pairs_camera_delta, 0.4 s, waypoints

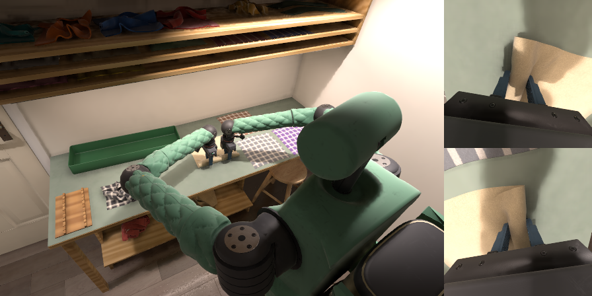R 35 47 1470, -2 77 64, 44 58 -68, 34. L -76 78 1430, -2 77 64, -44 -58 68, 34. Base. Camera 1045, 4 -74 -68

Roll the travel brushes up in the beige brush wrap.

R: position x=-2 y=-8 z=-1 rotation rx=-13.8 ry=+4.0 rz=-5.3 grip=-3 | L: position x=-2 y=-8 z=-1 rotation rx=-13.4 ry=+4.0 rz=-5.5 grip=-3 | base forward=+0 left=+0 turn_left=+0.0
